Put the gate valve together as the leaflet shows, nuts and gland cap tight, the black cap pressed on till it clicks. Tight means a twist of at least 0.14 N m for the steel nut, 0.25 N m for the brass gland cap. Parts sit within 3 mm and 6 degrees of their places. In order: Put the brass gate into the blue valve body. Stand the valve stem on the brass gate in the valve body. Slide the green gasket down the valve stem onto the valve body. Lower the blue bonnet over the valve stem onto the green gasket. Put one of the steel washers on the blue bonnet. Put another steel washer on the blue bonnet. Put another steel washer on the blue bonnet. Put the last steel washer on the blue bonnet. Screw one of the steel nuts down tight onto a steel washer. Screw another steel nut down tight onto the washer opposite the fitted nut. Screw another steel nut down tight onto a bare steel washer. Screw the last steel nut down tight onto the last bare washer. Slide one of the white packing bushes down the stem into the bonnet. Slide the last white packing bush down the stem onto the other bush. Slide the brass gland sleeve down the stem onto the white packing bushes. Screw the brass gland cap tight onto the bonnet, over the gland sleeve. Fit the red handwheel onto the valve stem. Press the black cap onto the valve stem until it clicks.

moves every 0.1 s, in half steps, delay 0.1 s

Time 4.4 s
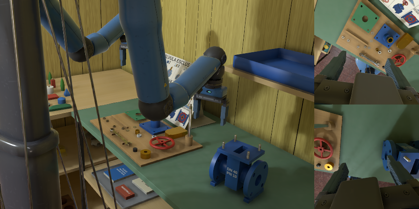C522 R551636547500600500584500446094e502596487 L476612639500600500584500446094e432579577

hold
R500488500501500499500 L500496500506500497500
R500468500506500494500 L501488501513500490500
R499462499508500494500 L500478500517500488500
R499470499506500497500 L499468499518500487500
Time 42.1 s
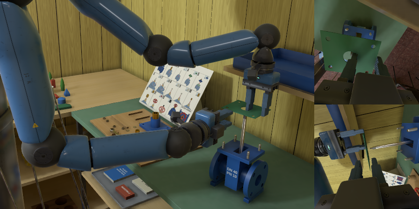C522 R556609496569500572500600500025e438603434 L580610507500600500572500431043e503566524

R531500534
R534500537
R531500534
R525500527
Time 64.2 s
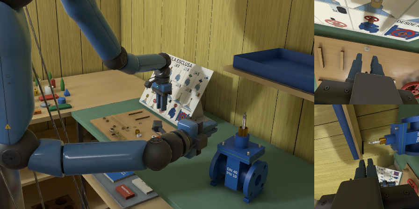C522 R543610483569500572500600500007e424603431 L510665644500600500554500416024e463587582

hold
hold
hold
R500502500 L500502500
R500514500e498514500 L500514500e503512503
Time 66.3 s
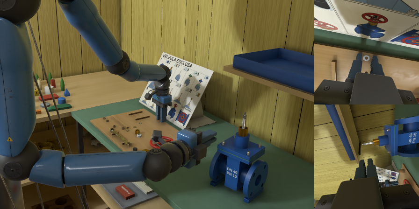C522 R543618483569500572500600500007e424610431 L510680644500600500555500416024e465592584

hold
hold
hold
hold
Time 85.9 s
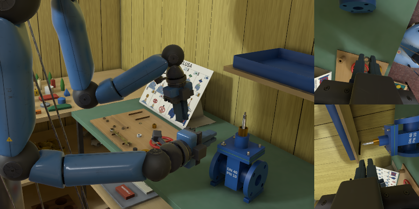C522 R543618483569500572500600500007e424610431 L528631539519598500419516443014e445609540

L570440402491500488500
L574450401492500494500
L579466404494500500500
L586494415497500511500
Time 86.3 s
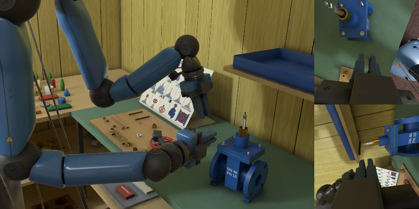C522 R543618483569500572500600500007e424610431 L544618517528596495421520442014e461605534

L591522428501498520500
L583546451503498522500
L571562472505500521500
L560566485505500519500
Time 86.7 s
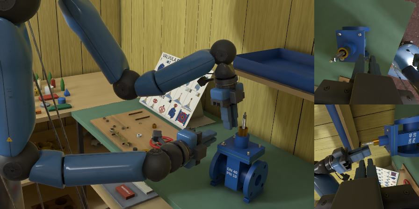C522 R543618483569500572500600500007e424610431 L562622502516599496420510441014e482594525

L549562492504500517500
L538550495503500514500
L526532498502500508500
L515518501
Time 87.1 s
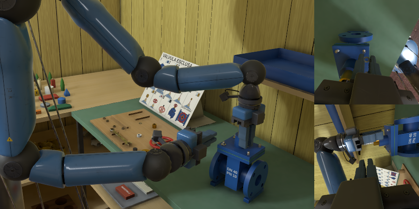C522 R543618483569500572500600500007e424610431 L574636499501600500419500441014e497580521

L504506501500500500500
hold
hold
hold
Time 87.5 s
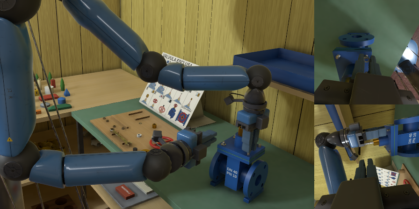C522 R543618483569500572500600500007e424610431 L575638499500600500419500441014e498579521

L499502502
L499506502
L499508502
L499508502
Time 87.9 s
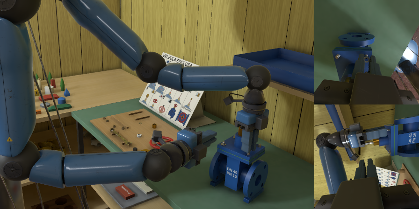C522 R543618483569500572500600500007e424610431 L575639499500600500419500441014e498579521

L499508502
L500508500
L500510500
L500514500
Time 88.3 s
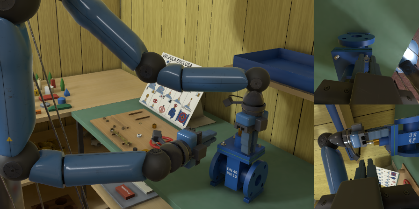C522 R543618483569500572500600500007e424610431 L575640499500600500419500441014e498579521

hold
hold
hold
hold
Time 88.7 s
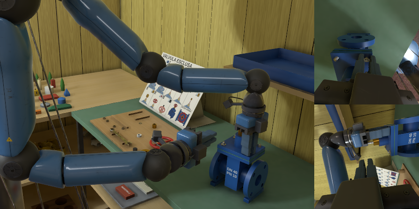C522 R543618483569500572500600500007e424610431 L575641499500600500419500441014e498579521

L497502503500500500510
hold
hold
hold
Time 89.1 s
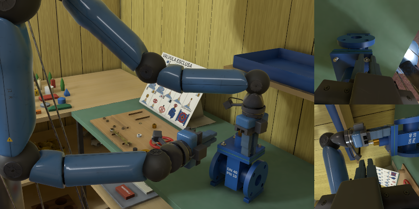C522 R543618483569500572500600500007e424610431 L575642499500600500419500441022e498580521

hold
L500482498
L500456498
L487432505500498500500
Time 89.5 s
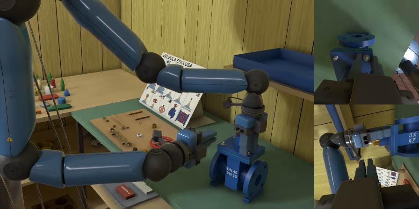C522 R543618483569500572500600500007e424610431 L575640500500600500419500441024e497580521

L467418514499498496500
L447428528498498492500
L431460544497498486500
L422492559496498483500
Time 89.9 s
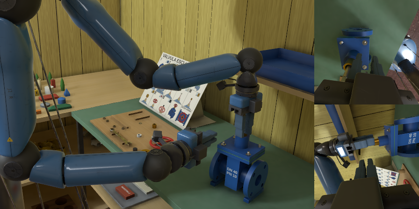C522 R543618483569500572500600500007e424610431 L568625502504600499420502440024e491586524

L423512579499498486500
L427524596500498490500
L433534605503498495500
L438538608504498501500
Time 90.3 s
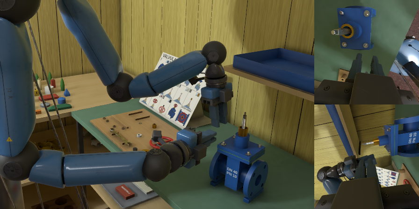C522 R543618483569500572500600500007e424610431 L550626522516599497422511439024e467603535

L441538610505498505500
L441538610504496507500
L439540612504496509500
L439540612503498512500
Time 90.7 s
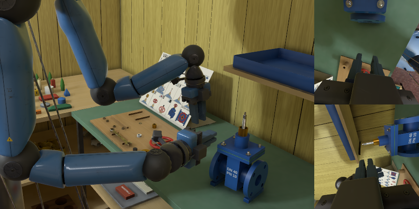C522 R543618483569500572500600500007e424610431 L539633543514599500423510438024e457607541

L439538612503498512500
L441538610501498512500
L441540610499498513500
L441540610499496511500
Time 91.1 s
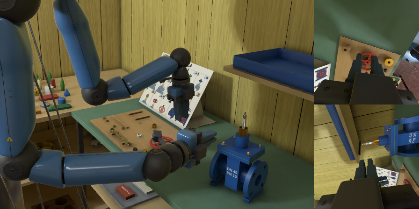C522 R543618483569500572500600500007e424610431 L524643570504600500423503436024e449609546

L441538610
L441538610503498503500
L439538610503498503500
L439534612502498501500
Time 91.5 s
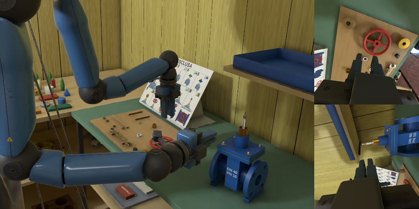C522 R543618483569500572500600500007e424610431 L511651593500600499424500435024e446609550

L439532612502498500500
L439532610502498500500
L438528608502498501500
L439524602502498501500
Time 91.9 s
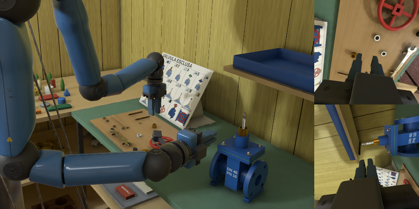C522 R543618483569500572500600500007e424610431 L500657615501600499425500434024e446608556

L446518588
L456512571502498500500
L469508551
L479506532
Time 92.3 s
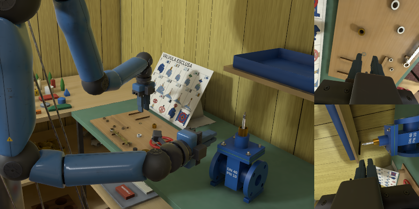C522 R543618483569500572500600500007e424610431 L488662634500600500426500432024e447606565

L489502515500500502500
L497500505
hold
hold
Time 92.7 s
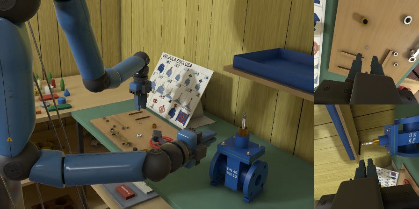C522 R543618483569500572500600500007e424610431 L485662638500600500426500432024e447605568

hold
R500508500e500510500 L500508500e500510500
R500524500e500526500 L500524500e500526500
R500538500e498538500 L500538500e500538500
R500542500e498542500 L500542500e500542500
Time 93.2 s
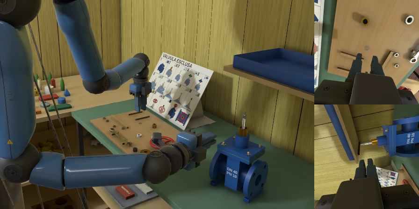C522 R543621483569500572500600500007e424615431 L485666638500600500426500432024e447610568

R500534500e498538500 L500534500e500538500
R500518500e500524500 L500518500e500524500
hold
hold
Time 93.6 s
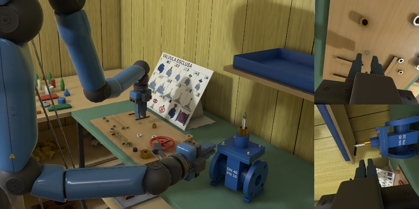C522 R543627483569500572500600500007e424620431 L485672638500600500426500432024e447615568

hold
hold
L500502500
L500510498
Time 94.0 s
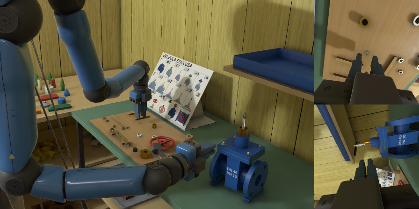C522 R543627483569500572500600500007e424620431 L485672638500600500426500432024e447615568

L497516497
L498520499
L500520498
L500520500
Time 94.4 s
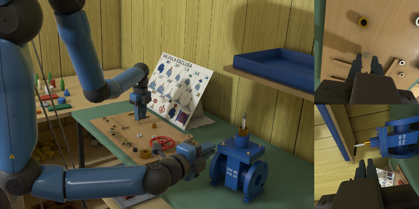C522 R543627483569500572500600500007e424620431 L485676638500600500426500432024e447615568

L500520500
L500518500
L500516500500500500488
L500510500
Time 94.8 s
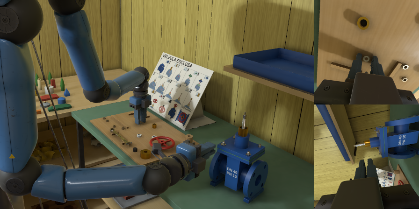C522 R543627483569500572500600500007e424620431 L485680638500600500426500432024e447615568

hold
hold
hold
hold
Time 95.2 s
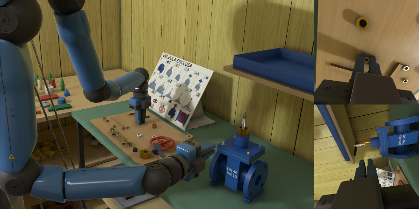C522 R543627483569500572500600500007e424620431 L485680638500600500426500432015e447615568

L500502498500500500496
L504482493
R500500500 L516460482
L541456451
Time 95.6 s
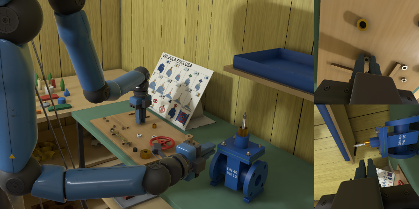C522 R543628483569500572500600500007e424620431 L486678637500600500426500432015e447615567

L562462417500498500500
L568460401
L567452397
L563446398
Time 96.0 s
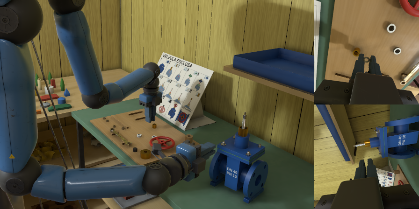C522 R543628483569500572500600500007e424620431 L499668619500600501427500432015e447617559

L559444399
L559440399501498496500
L559438399504498491500
L559438399504500484500
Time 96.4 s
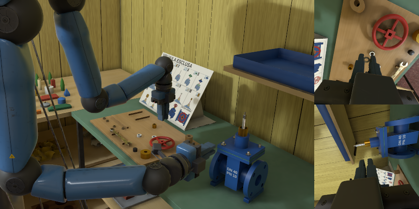C522 R543628483569500572500600500007e424620431 L512656596502600503428503431015e448618552

L562438400505500478500
L562436400504500476500
L562436400501500477500
L564436400498500476500
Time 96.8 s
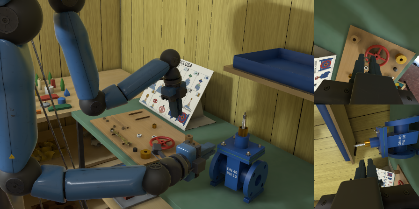C522 R543628483569500572500600500007e424620431 L525642574517598507429517431015e447619546

L565434397496500476500
L563434398493500479500
L563434396491500480500
L563436396489500482500
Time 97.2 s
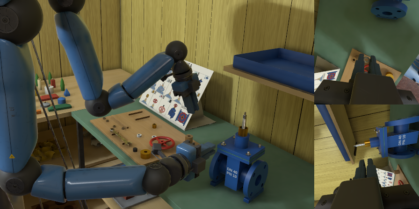C522 R543628483569500572500600500007e424620431 L539628552533594504433526430015e453618543

L563434396488502484500
L561434396488502484500
L558436395488502486500
L561438396488502493500
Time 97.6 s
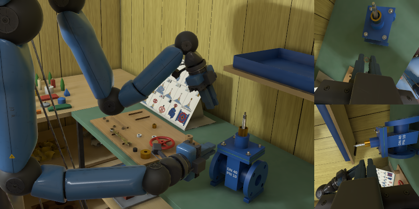C522 R543628483569500572500600500007e424620431 L554612526544590496436528428015e468613536

L565446397489502499500
L575474405492500508500
L584506422496500517500
L581550459502500524500
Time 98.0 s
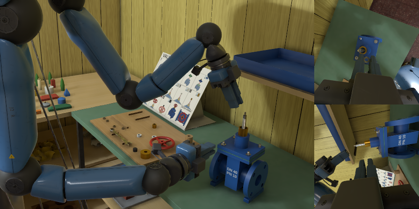C522 R543628483569500572500600500007e424620431 L567606508541591491435522427015e481605529

L573588496507500527500
L561606522507500527500
L549604533506498525500
L536588530506498525500
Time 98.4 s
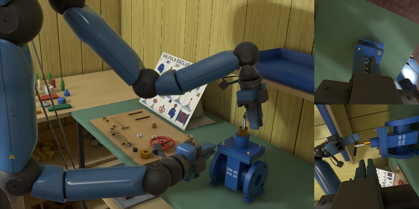C522 R543628483569500572500600500007e424620431 L582625507521598495432511428014e495594526

L527566524506500525500
L516542517505500521500
L507524511504500517500
L500510506502500510500
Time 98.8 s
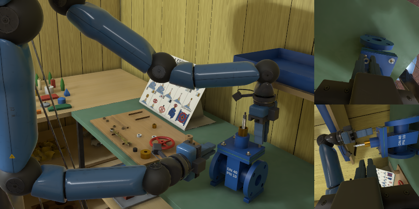C522 R543628483569500572500600500007e424620431 L588638511501600500431501428014e508578526

hold
hold
hold
hold
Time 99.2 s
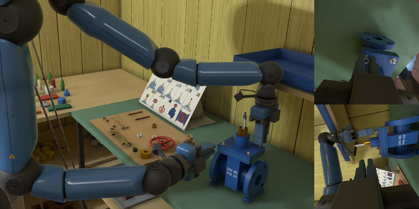C522 R543628483569500572500600500007e424620431 L587638512500600500431500428014e509577526

L502504500
L504508499
L502508500
L500508500
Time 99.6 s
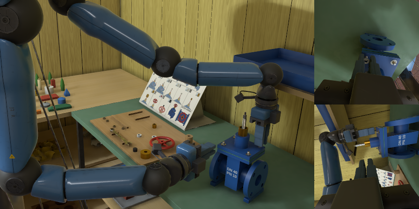C522 R543628483569500572500600500007e424620431 L588639512500600500431500428014e509576526

L498512500
L498512500
L499510502
hold
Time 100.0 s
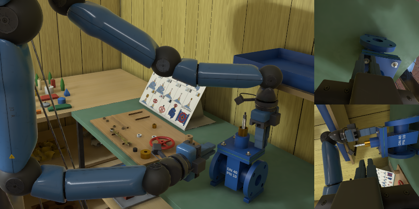C522 R543628482569500572500600500007e424620431 L588642511500600500431500428014e509575526

hold
hold
L498500500500500500510
hold
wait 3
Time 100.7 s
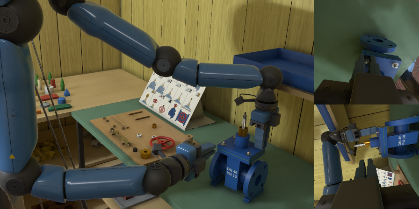C522 R543628483569500572500600500007e424620431 L588642512500600500431500428024e509576526

hold
L502488500499500496500
L504466499497498488500
L504436501497494480500
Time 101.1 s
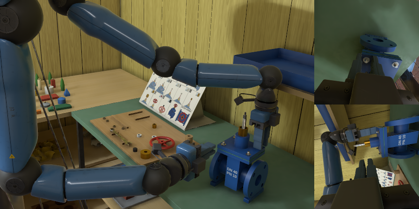C522 R543628483569500572500600500007e424620431 L588641512501600500431501428024e509577526

L501404504494488475500
L496382507491482473500
L489374515491478471500
L478380526491476471500
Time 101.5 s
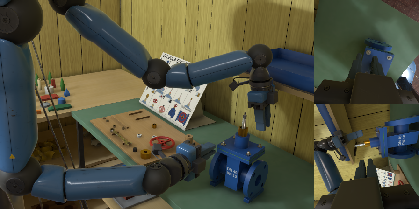C522 R543628483569500572500600500007e424620431 L588622512519598496438509422024e502587528

L458396546489474472500
L440426564489474474500
L423472579493472479500
L412512586492472485500
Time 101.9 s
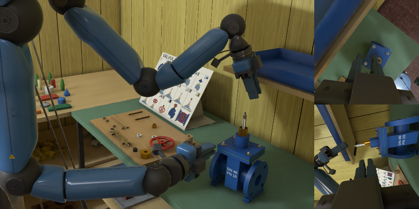C522 R543628482569500572500600500007e424620431 L580600522541591495457514411024e494596533

L411536588494472493500
L413548588496470499500
L412552586494470501500
L410552586495468503497
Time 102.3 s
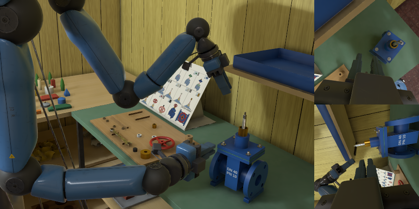C522 R543628483569500572500600500007e424620431 L558607543548588501481512403024e470612542

L408552587495468505500
L408554587496468509500
L408552587497468511500
L406552587497466511500
